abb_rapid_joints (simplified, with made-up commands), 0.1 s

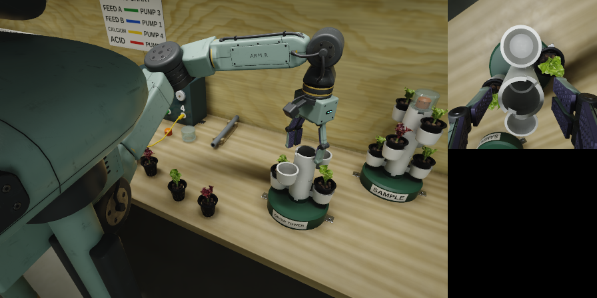R joints -6 113 78 94 -114 -99 -53, 570 -356 209, 0 0 -100, 64 77 0, 75. Torso joints 599. Base. Camera -35 -355 606, 77 28 -57, 33 -94 -1
MoveAbsJ [-5.8,112.6,78.0,94.5,-114.0,-99.2,-53.4], v10, fine, tool0;
g_MoveTo 74.7;
Set_torso [599.1];
Set_base [0.0,0.0,0.0];

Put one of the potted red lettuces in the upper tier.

MoveAbsJ [-11.3,113.6,73.6,99.8,-117.7,-101.2,-55.0], v300, fine, tool0;
g_MoveTo 79.7;
Set_base [-0.1,-0.1,0.0];
